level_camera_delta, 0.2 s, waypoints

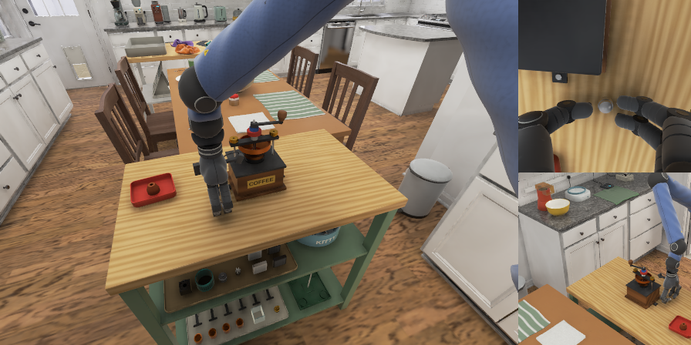R -121 508 501, 1 100 -1, 34 -1 -94, 34, tips 0 -29 158, 15 27 160, -15 27 160. Base. Head -3 38. Camera 526, 0 62 79, 100 0 0

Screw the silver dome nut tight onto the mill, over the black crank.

R500514500500501501501t500500500i500500500m500500500 B500500500 E501500
